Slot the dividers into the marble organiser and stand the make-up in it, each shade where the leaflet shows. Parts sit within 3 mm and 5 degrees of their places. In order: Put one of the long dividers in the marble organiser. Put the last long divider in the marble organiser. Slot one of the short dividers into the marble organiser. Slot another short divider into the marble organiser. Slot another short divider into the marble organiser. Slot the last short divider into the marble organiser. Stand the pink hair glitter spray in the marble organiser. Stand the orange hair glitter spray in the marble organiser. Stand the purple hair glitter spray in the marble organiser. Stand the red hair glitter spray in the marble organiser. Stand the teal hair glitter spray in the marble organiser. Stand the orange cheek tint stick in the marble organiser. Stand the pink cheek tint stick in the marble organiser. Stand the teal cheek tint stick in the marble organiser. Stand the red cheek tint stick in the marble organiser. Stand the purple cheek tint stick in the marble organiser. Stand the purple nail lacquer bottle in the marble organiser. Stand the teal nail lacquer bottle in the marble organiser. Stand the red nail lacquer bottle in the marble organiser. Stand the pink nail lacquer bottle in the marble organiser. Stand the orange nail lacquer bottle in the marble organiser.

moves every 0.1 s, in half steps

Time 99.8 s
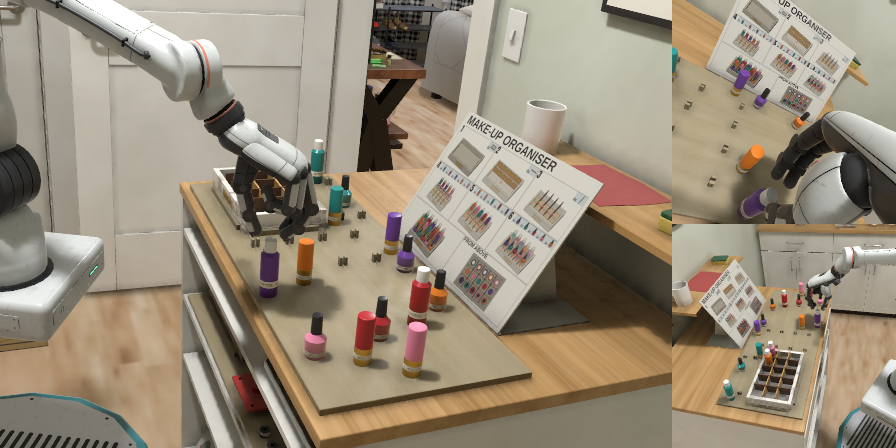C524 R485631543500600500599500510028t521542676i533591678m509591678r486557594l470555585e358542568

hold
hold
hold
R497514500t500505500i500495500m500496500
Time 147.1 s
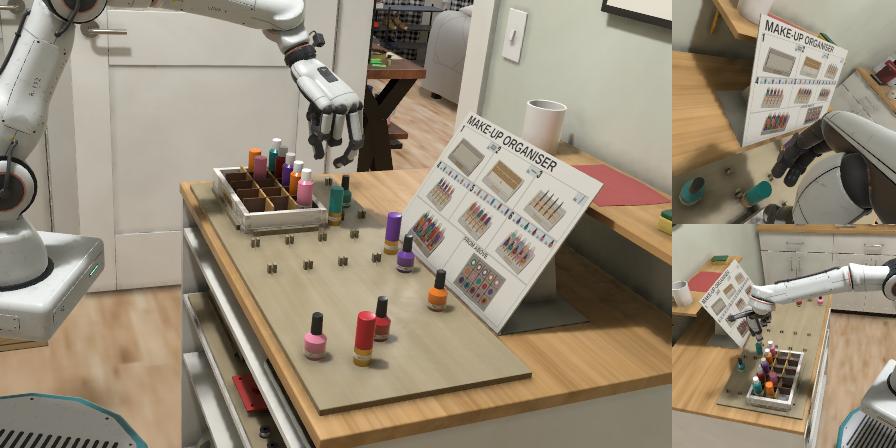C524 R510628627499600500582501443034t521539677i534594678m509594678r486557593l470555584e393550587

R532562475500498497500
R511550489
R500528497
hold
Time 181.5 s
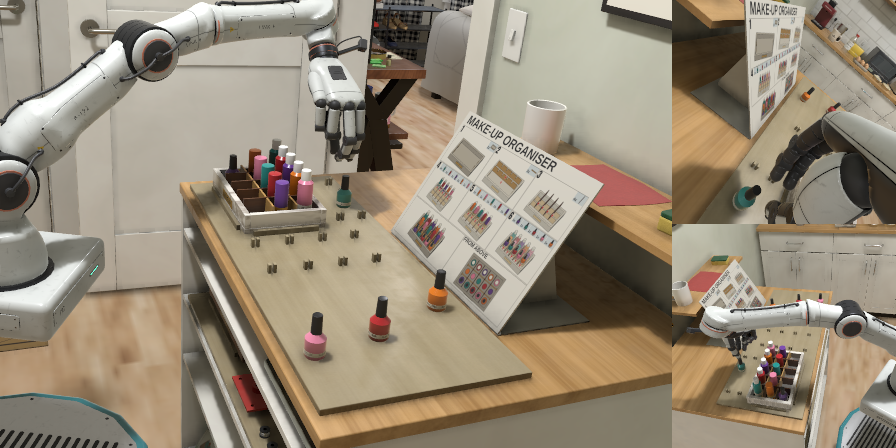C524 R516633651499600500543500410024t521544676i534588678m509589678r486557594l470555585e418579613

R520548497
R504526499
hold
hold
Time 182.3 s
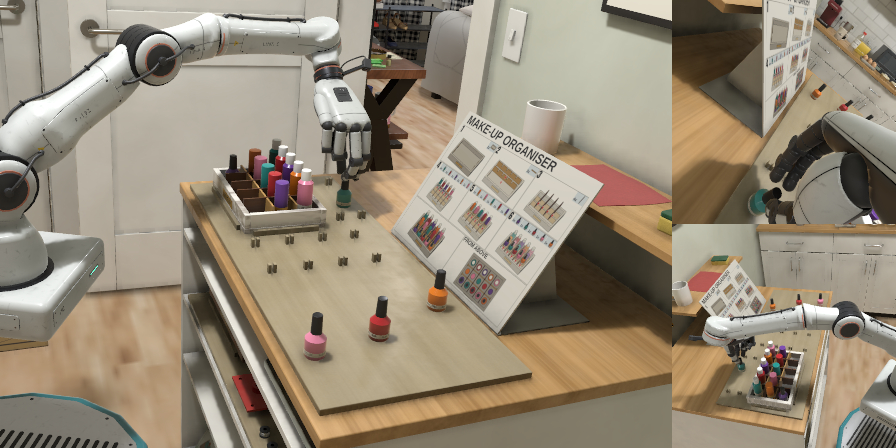C524 R519643651500600500543500410018t521547677i534586678m509586678r486557594l470555585e419580613

R499522498t500504500i500495500m500495500
R498512497t500504500i500495500m500495500
R496504498t500504500i500495500m500495500
Rt500499500i500494500m500501500
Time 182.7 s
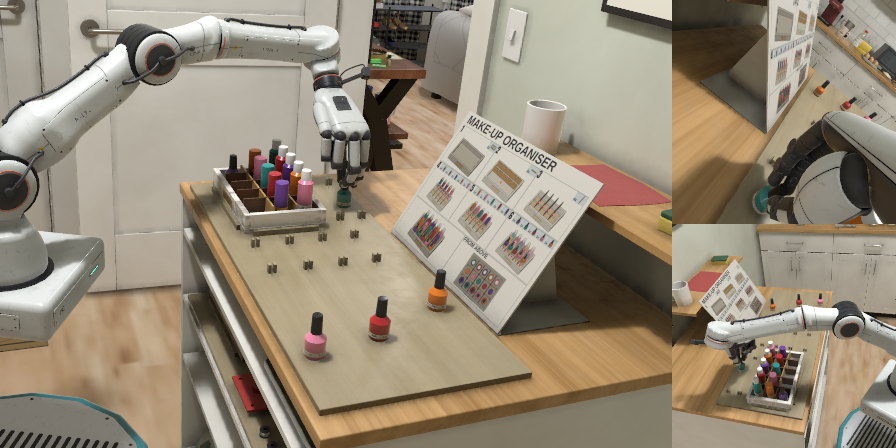C524 R519647651501600500543500410009t521550677i534580678m509581678r486557594l470555585e419580613

Rt500503499i499499499m500498499
Rt501507498i499498499m499496498r500501498l501500498
R499494498501500502500t501510497r500500496l501501496
R499472496505502504500i499497499r500500496
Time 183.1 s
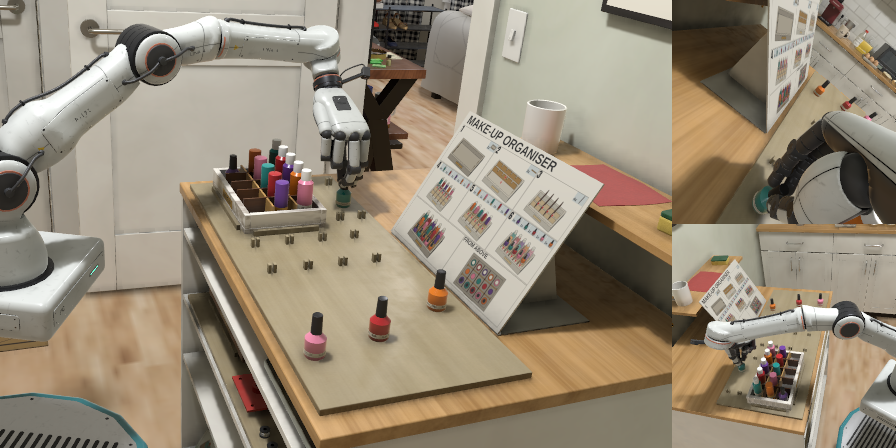C524 R518647651500600500544500410007t522551676i534579678m509580678r486557591l470556582e419580613

R498444494511506504500i499496498m500496498r500500496l501501496
R492420493518510506500t500507498m500495498r500500496l501501497
R485406491523514510500r500501496l501501497
R473402488526518510500t500508498r500501496l500501497
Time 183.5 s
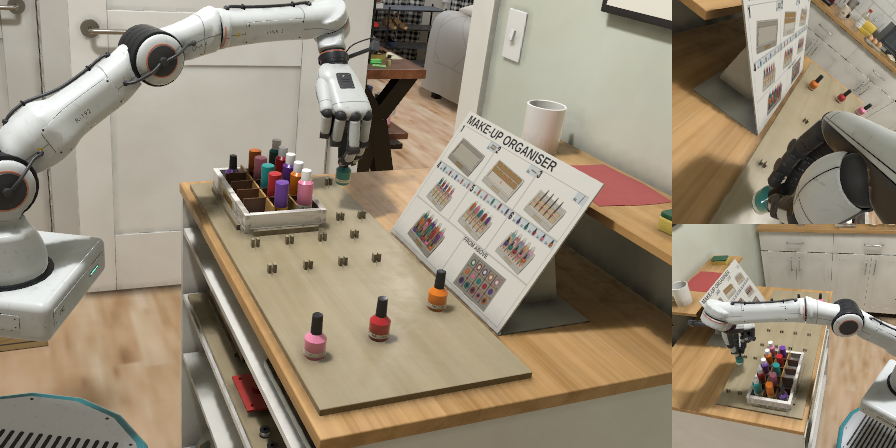C524 R517631651496599513536513408007t522552676i534579678m509580678r486557586l470557578e421580610

R457410490526520510500t500509498i499495499m500494498r500501496l500500497
R437418491523522507500t500510497r500501496l500501497
R420432492519522505500i499495498l500501497
R407452491511522504500m500494497r499502498
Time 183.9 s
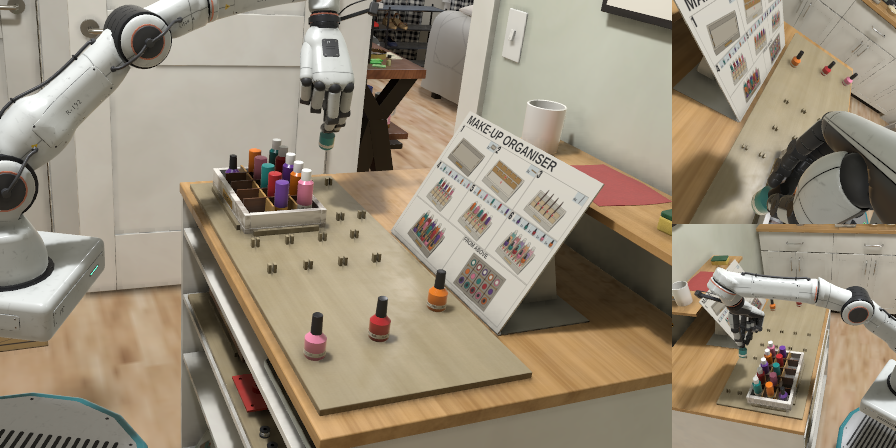C524 R505614650495595531520531407006t521552676i534578678m509580678r486558582l469559574e414568603

R395470493501522504500r499502498l500501498
R391486496491522502500
R392494498483522501500
R390500499475522504500
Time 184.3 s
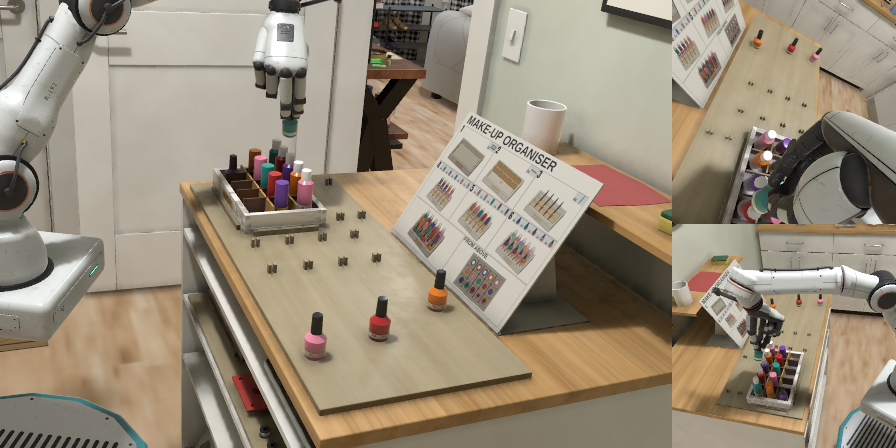C524 R483609649501596528504528404006t521552676i534578678m509580678r486560580l469560572e398555597

R394506501470520503500
R407526501468518505500
R418552503468518507500
R451574503473514508500
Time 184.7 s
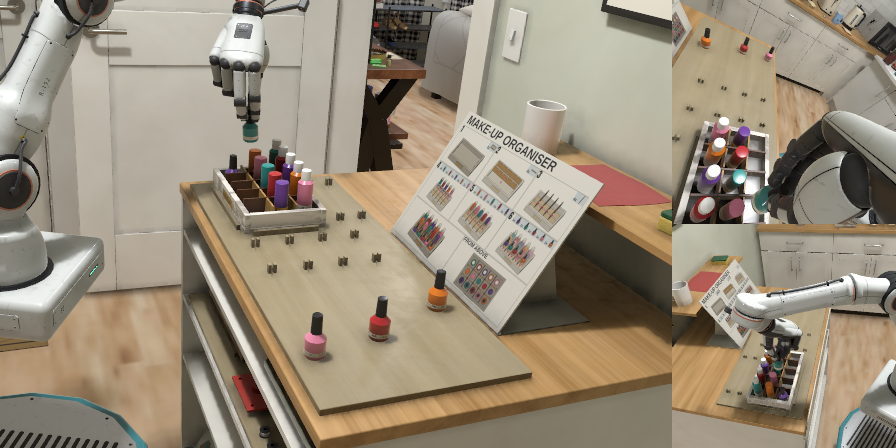C524 R463615649503600507489507401006t521552676i534578678m509580678r486560580l469560572e392554600

R477586500482508506500
R492574496491504505500
R495550496
R499522498
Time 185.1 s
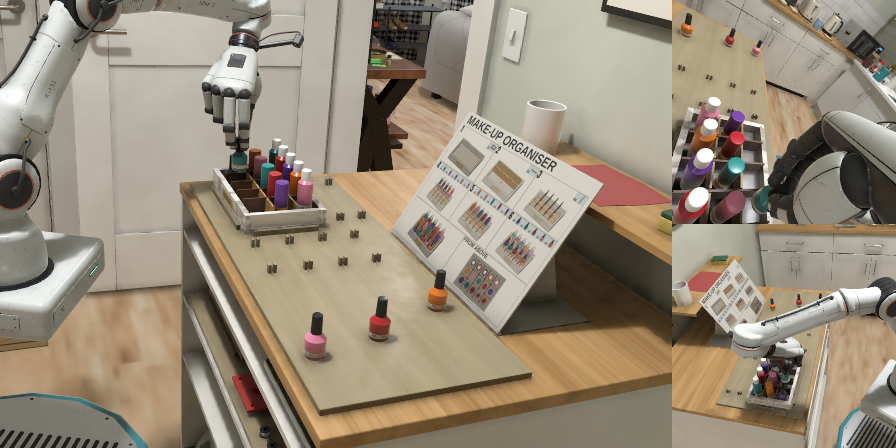C524 R460630649500600498485498401006t521552676i534578678m509580678r486560580l469560572e394557604

R499506498
hold
hold
R500508497503500500500
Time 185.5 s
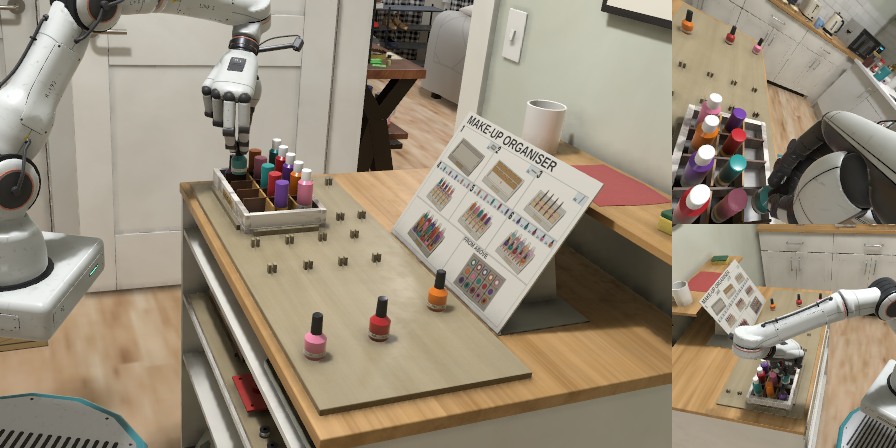C524 R460631649500600499485499401006t521552676i534578678m509580678r486560580l469560572e394557604

R500520497504500502500
R500530497
R499536498
R499536498
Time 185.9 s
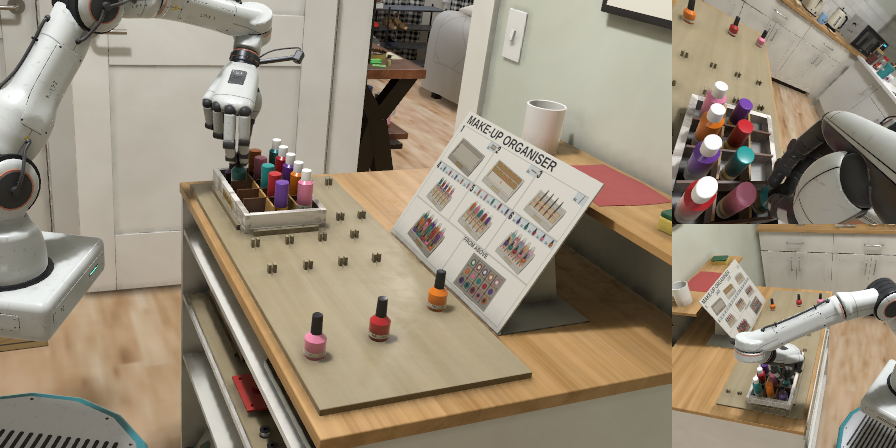C524 R460639649499600500485500401006t521552676i534578678m509580678r486560580l469560572e395557605

R499530498
R499518498
R499510498
R498504497
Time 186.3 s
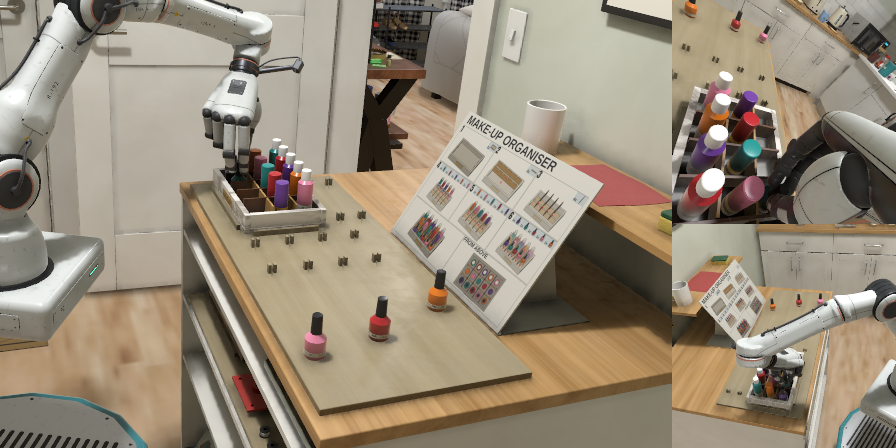C524 R460643649499600500485500401006t521552676i534578678m509580678r486560580l469560572e395558605

hold
hold
R499500498t499508498i499497499m500495498r500501499
Rt500503499i500499499m500498499r500501500
Rt500499500i500501500m500501500r500499500
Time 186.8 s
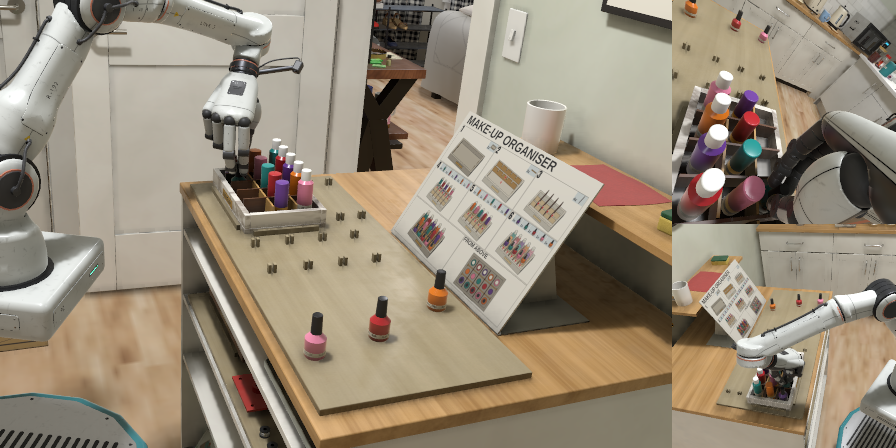C524 R460644649499600500485500401007t521551676i534578678m509580678r486560579l469560572e395558605

R499498498t500499500i500501500m500501500r500499500
Rt500498500i500502500m500502500
R499492498t500498500i500503500m500503500
R500468497t500495500i500507500m500507500r500500502l500499502
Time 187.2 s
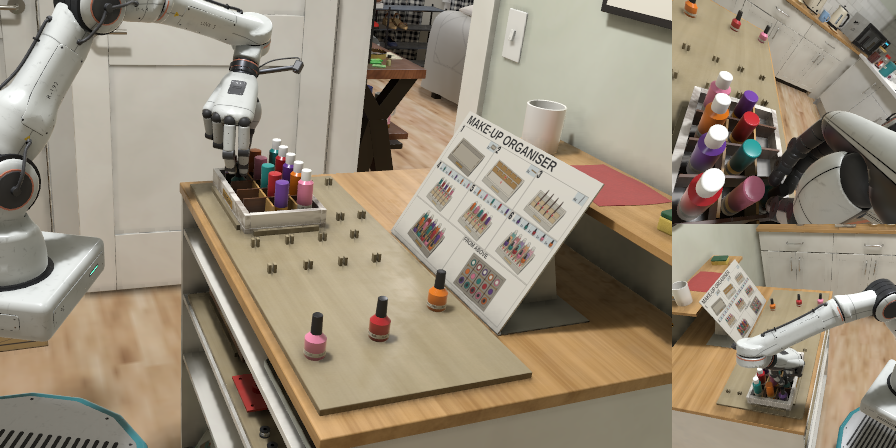C524 R460643649499600500485500401012t521549677i534581677m509583678r486559580l469560572e395558605

R504444492t500495500i500507501r500499505l501496504
R515434468t500497500l500499506
R529440439i500502500r500498509l502497506
R542458417500498500500r500499507l501499507
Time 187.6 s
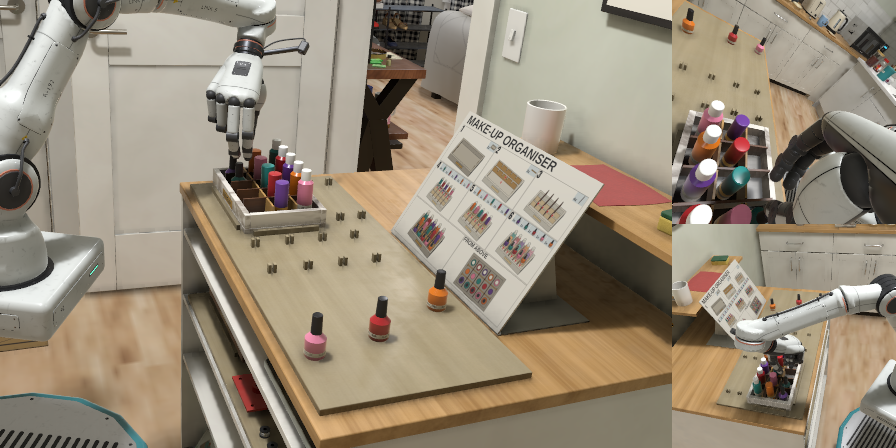C524 R463632644499600500485500401023t521544677i534588678m509589678r486558585l469557577e394555600

R546480406r500499506l501499506
R549494401l500500503
R549498401r500500502l500500502
R548498402499498498500r500500502
